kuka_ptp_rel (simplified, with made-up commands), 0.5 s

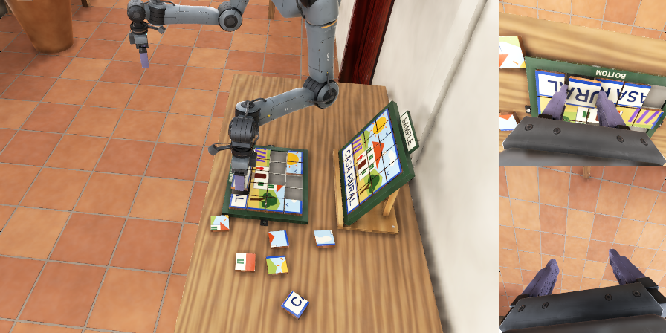R joints 19 1 6 81 -4 -101 -3, 540 -292 942, 0 0 -100, 0 100 0, 94. L joints -14 3 19 108 49 -99 92, 291 431 893, 0 0 -100, -38 -93 0, 54. Torso joints 582. Base. Camera 519 1326 1873, -19 -68 -71, -97 24 3

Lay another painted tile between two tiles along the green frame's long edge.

L: PTP_REL {A1 1.54, A2 -0.28, A3 1.59, A4 -1.99, A5 0.39, A6 0.37, A7 -0.05}
L: GRIP(44.0)
